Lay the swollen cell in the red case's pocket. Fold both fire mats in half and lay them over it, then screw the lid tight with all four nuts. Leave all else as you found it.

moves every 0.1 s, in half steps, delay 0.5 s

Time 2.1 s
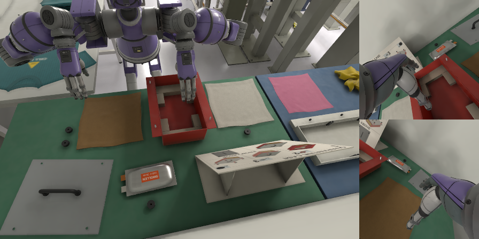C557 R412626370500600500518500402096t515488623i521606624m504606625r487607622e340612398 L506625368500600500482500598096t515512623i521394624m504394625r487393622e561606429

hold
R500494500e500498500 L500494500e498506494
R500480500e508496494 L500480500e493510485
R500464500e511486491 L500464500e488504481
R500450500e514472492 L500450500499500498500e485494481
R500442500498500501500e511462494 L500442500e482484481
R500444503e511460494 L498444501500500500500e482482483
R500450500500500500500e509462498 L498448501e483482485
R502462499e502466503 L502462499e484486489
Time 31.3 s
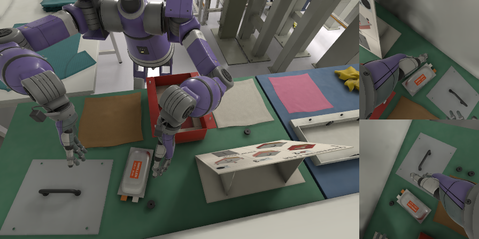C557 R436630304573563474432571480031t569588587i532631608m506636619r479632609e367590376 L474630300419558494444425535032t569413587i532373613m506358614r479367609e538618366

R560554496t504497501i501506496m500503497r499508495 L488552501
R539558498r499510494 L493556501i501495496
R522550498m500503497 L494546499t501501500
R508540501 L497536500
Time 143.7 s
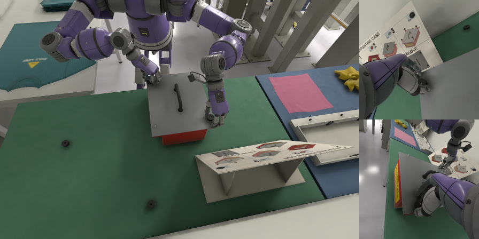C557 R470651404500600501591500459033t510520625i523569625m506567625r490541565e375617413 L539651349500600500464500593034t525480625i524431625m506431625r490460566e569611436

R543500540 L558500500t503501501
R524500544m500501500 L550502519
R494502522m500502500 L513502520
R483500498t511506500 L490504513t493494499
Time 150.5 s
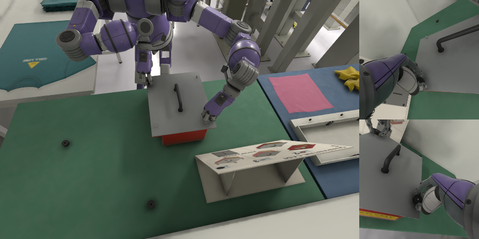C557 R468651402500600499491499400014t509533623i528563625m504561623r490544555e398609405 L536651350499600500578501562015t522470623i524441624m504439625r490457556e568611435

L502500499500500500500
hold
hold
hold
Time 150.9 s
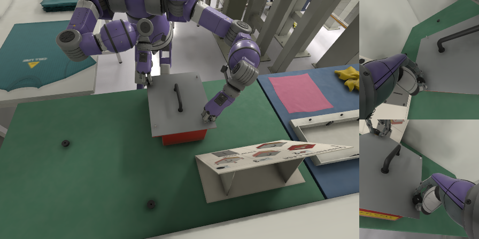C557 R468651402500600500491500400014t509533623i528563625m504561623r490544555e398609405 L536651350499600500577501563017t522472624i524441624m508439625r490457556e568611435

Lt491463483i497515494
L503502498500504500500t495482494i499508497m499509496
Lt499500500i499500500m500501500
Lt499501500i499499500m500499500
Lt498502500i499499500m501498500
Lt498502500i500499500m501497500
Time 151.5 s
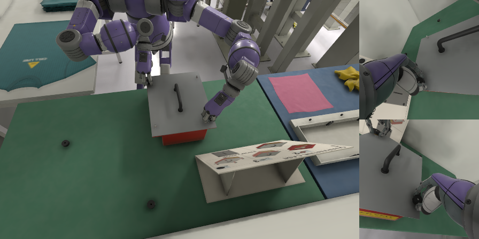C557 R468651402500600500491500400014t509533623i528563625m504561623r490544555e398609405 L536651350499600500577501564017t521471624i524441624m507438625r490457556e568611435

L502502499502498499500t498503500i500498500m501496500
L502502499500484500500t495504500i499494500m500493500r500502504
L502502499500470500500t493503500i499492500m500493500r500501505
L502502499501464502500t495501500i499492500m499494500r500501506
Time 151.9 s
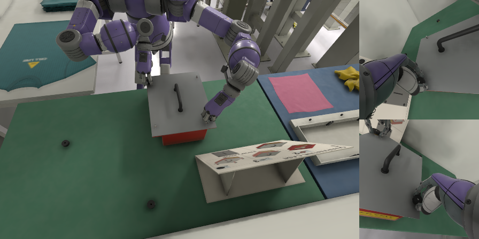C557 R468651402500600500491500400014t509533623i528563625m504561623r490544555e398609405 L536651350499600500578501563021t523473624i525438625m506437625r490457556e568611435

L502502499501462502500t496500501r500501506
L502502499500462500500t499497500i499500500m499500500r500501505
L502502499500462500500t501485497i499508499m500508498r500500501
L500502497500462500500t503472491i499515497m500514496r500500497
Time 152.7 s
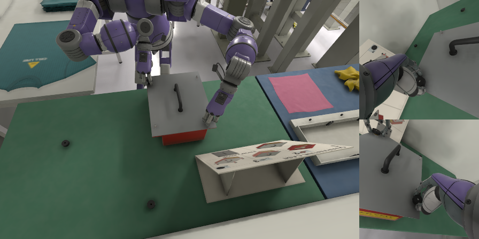C557 R468651402500600500491500400014t509533623i528563625m504561623r490544555e398609405 L536651350499600500549500587029t515475624i523431625m506430624r490460565e571609440

L502500496500462500500t506500500i500497500m500497501r500499497
L499500496500462500500
L498500497500462500500t504502501i500497500m500496501r500499501
L498500497500462500500t502502501i500497501r500501508
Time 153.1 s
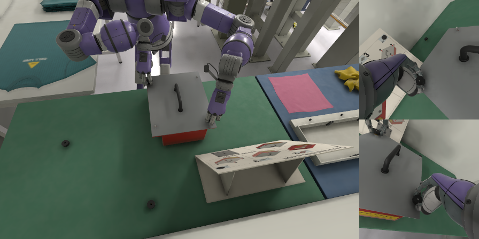C557 R468651402500600500491500400014t509533623i528563625m504561623r490544555e398609405 L536651350500600500527500596022t512472623i524436624m507435623r490459561e572609441

L499500498500462500500t503501501e491500482
L499502498502460499500
L499502498502464499500t504499500
L500502497500478500500
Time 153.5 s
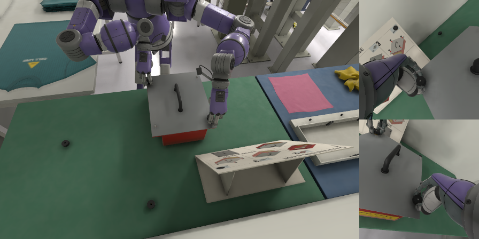C557 R468651402500600500491500400014t509533623i528563625m504561623r490544555e398609405 L537651350500600500499500600027t513474624i524433624m507433624r490459558e572609441

hold
hold
Lt501498500
hold
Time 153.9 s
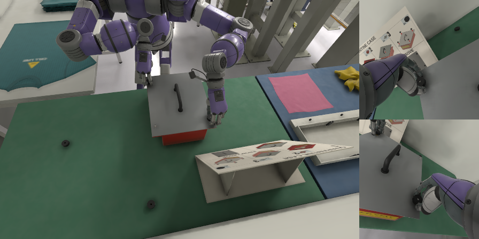C557 R468651402500600500491500400014t509533623i528563625m504561623r490544555e398609405 L537651349500600500471500596031t514477625i524431625m507431625r490460566e570610438

hold
Lt500499500i500505500m500504501
L500502500500502500500t499499500
Li500505500m500505500
L502502499502504499500i500505500m500506500
Li500505500m500506500
L502502499500506500500i500506500m500500499
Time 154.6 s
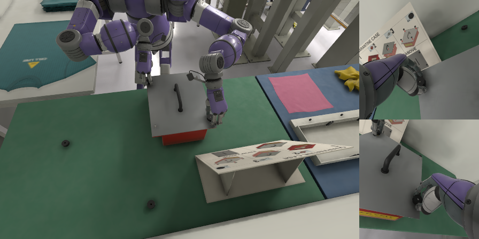C557 R468651402500600500491500400014t509533623i528563625m504561623r490544555e398609405 L537651349500600500465500594031t516477625i524431625m507431625r490460566e569611436

L500502500500514500500t501482495i499507497m499507496r500500499
L501502502500524500500t503465488i497514494m499514493r500500497
L500502500500530500500t505455479i496520490m499520490
L502502499500532500500t503463485i497517493m499517492r500500497
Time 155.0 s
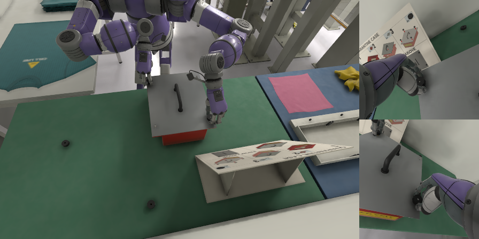C557 R468651402500600500491500400014t509533623i528563625m504561623r490544555e398609405 L537651349500600500467500595025t515477625i524437626m507437626r490460566e569611436

L502502499500532500500t501465486m498516493r500500497
L502500499498532501500t499462483i497519492m498517492
L502500499498532501500t499458480i497521491m499518491r500500497
Rt521539478m501487495 L500502500500532500500t497458480m499517491
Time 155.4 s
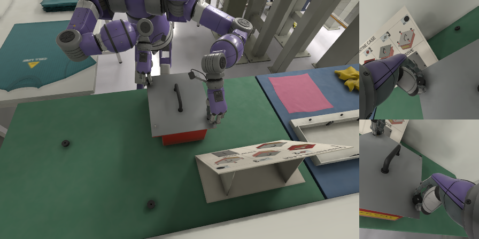C557 R468651402500600500491500400014t509533623i528563625m504561623r490544555e398609405 L537651349500600500479500598020t517474624i524439625m506438625r490460564e570610439

L499500498500532500500t495459480r500499497
L500500500500532500500t494459480
L499500498500534500500
L497500500500532500500t489459480i496522490m499514492r500499499
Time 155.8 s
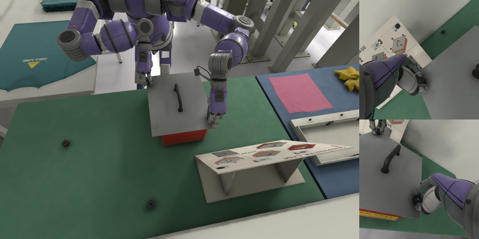C557 R468651402500600500491500400014t509533623i528563625m504561623r490544555e398609405 L537651349500600500499500600019t521473624i523439625m506440624r490460561e571609440

L497500500500524500500
L498500501500518500500t486460480i498523490m500513493r500499499
L500500500501514502500t485461480i501525489
L500500500501512502500
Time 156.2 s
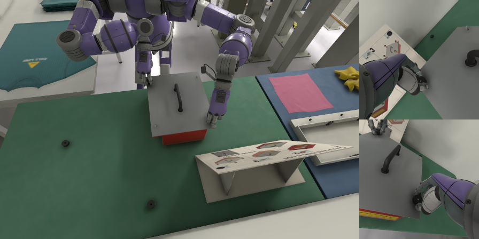C557 R468651402500600500491500400014t509532623i528563625m504561624r490544555e398609405 L537651349500600500524500597017t526472624i524438625m506442624r490459557e572609441

L500500500502512499500
L498500501502514499500
L498500501502514499500
L498500501500514500500
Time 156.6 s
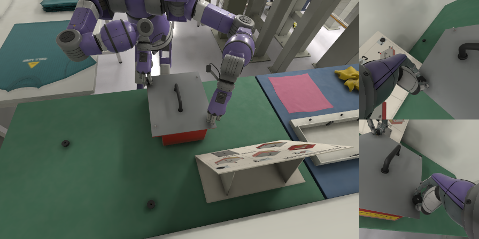C557 R468651402500600500491500400014t509532623i528563625m504561624r490544555e398609405 L537651349500600499538501592016t528471623i519437625m505443624r490457556e572609441

L498500501500514500500
R500500500500500500500 L500500500500498500500
hold
hold
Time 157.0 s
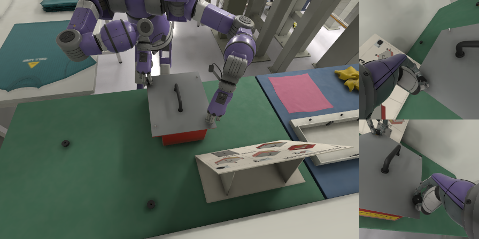C557 R468651402500600500491500400014t509532623i528563625m504561624r490544555e398609405 L537651349500600500544500590016t528471623i521437625m506443624r490457556e571609440

Lt484460480i499524490m500513494
hold
Rt516531486i492477490m501490496 Lt489467486i498518493m500509495
Rt506511497i496493498m501497499e504492499 Lt494489497i495506498m499504498
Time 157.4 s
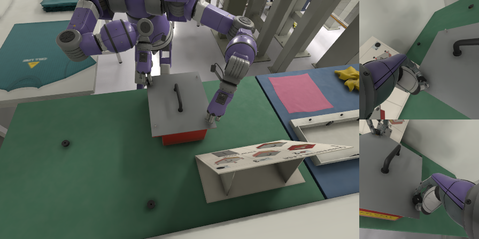C557 R468651402500600499492499400014t509533623i528563625m504561624r490544555e398609405 L537651349500600499547501588016t528471623i521438625m506443624r490457556e571609440

Rt500499500i500501500m500501500 Lt501501500i495498500m500500499
Rt500499500i500501500m500501500 Lt500501500i497499500
Rt501499500i500502500m500502500 Lt500501500i497498500m500498500
Rt501499500i500502500m500503501 Lt499502500i498498500m500498500
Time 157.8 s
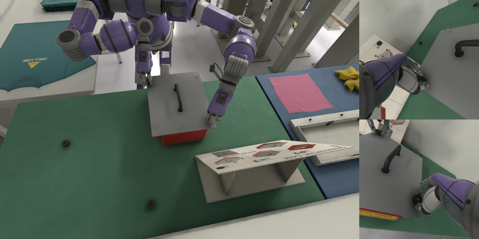C557 R468651402500600499493499400014t510533623i528563625m504561624r490544555e398609405 L537651349500600499545501589016t527472624i527439625m506442624r490457556e571609440

Rt502494500i499505500m500507501r500499502 Lt497505500i499494500m500492500r500501502
Rt505487501i498511500m501514501r500499505 Lt491510500i500487499m501484500r500501505
Rt506488501i496510500m502513501r500499505 Lt489508501i501486500m501485501r500502506
Rt504494501i496505500m502506501r500499505 Lt492503501i501492500m500492501r500501506
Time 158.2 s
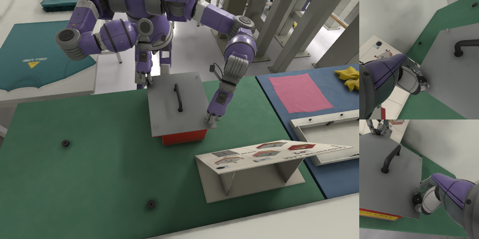C557 R468651402500600499492499400018t508530623i529565625m504562624r490544555e398608405 L537651349500600499546501589020t529473624i524436626m506441624r490457556e571609440

Ri497500500m501500500r500499505 Lt495500500i501501500m500499501r500501505
Rm501498500r500499504 Lt497499500
Rr500499503e499490498 Lt497499500i501503500
R500496500t501501500 L500496500t499499500
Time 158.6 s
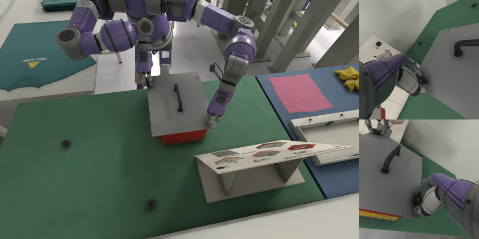C557 R468651402500600500491500400032t511524624i528571625m504570625r490543558e398608405 L537651349500600500546500589034t525479624i522429625m506432624r490458558e571609440

R500490500e500476497 L500490500
R500480500e499460496 L500480500
R500470500e499444496 L500470500
R498456497e493428498 L499456498
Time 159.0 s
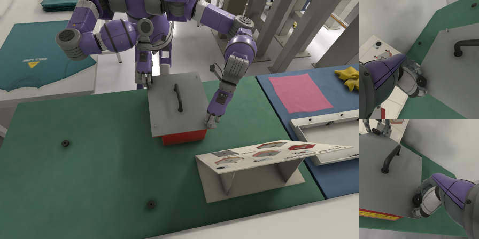C557 R468651402500600500491500400043t514517625i524576625m506576625r490541564e398608405 L537651349500600500546500589043t516482624i523423625m506424625r490460565e571609440

R492446493500498500500e491416505 L498444494
R479444483500496500500e469434509 L494444489500496500500
R465450471500492500500e444458513 L491450482500494500500
R444460454502486499500 L482460471500490500500
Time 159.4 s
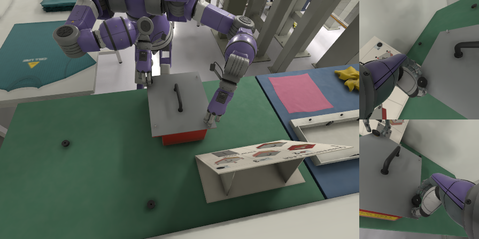C557 R468649402500600500491500400042t515518625i524576625m506575625r490540566e398603405 L537649349500600500546500589042t515481624i524425625m506425625r490460566e571609440

R430472443502484499500 L479472463502488499500
R415486429500480500500 L474486454502484499500
R407496423500478500500 L472496451500484500500
R401502418500476500500 L472502448500482500500
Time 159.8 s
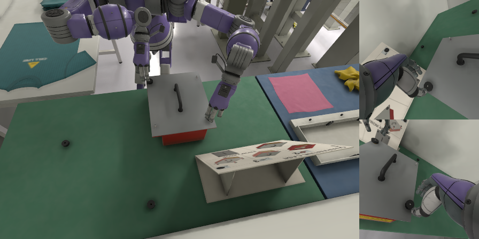C557 R466639400500600499493499400042t515518625i524576625m506575625r490540566e395588405 L537639348500600499545501589042t515481624i524425625m506425625r490460566e571607438

R399502416500476500500e409516558 L472502448499482498500
R401502418500476500500e424510556 L472500448499482498500
R403500421500476500500 L472500448499484498500
R406500421500478500500 L474502450500484500500
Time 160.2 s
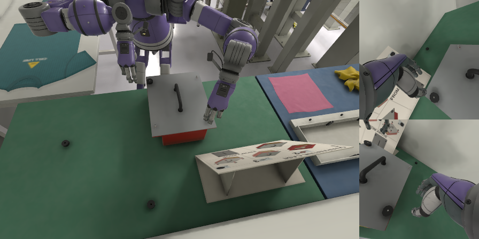C557 R452632389500600500504500400042t515518625i524576625m506575625r490540566e375586411 L532632341500600500538500593042t515481624i524425625m506425625r490460566e565607429

R408502424500478500500 L473502452500484500500
R423502436497482500500 L479502460499486498500
R436500446497486500500 L483500468499488498500
R456500463498490501500 L487500477497492500500
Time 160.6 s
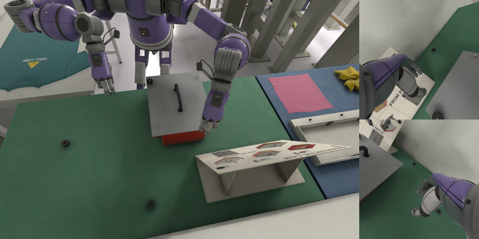C557 R432633372500600501521501402042t515518625i524576625m506575625r490540566e355590423 L527633330500600501525499597042t515481624i524425625m506425625r490460566e557607420

R472500476500492500500 L492500483498494501500
R486500488
hold
L500500500
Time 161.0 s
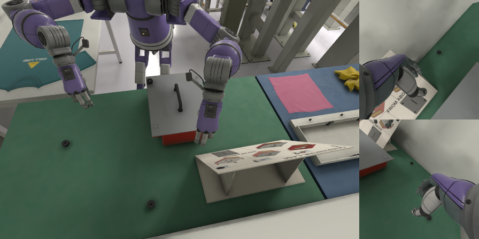C557 R411633355500600501537500407042t515518625i524576625m506575625r490540566e348593429 L521633319500600501513499599042t515481624i524425625m506425625r490460566e546606410

hold
hold
hold
B504502496
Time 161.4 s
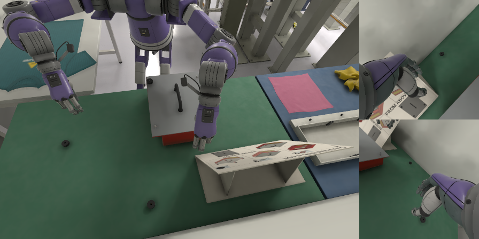C557 R406633351501600501541500409042t515518625i524576625m506575625r490540566e348594429 L519633317500600501510499600042t515481624i524425625m506425625r490460566e544606409

B514506485
B529511469
R501504492501500502500 B543516454
B551519446
B554521442
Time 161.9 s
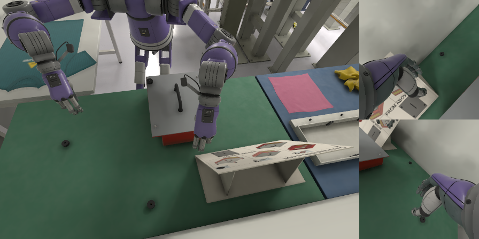C557 R406633351500600501541500409042t515518625i524576625m506575625r490540566e348594429 L519633316500600500510500600042t515481624i524425625m506425625r490460566e544606408

B550519447
B541516456
B529511469
B513505485
